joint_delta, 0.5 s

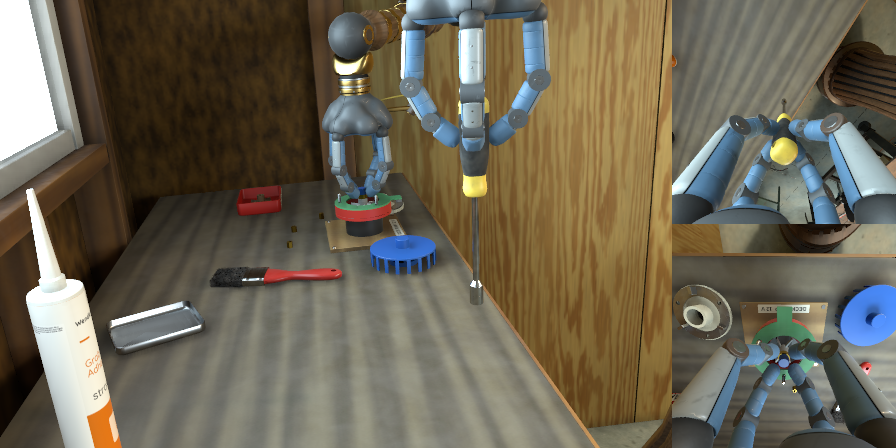R joints 63 68 -100 106 66 -87 7, 625 -315 1044, 0 1 -100, 78 63 1, 26, tips 0 -23 178, 22 0 178, 0 23 179, -22 0 179. L joints 55 100 -98 116 95 -78 127, 617 249 1249, 0 0 -100, -38 -92 0, 26, tips 0 23 177, 22 0 178, 1 -23 178, -21 0 177. Torso joints 566. Base. Camera 863 868 1383, -14 -94 -32, -98 18 -9

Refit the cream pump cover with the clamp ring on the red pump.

R506514520519519480503507t500495500i506500500m500506500r495500500 L500500500501500500500485t502484491i482497491m502523486r515501492 B500500500
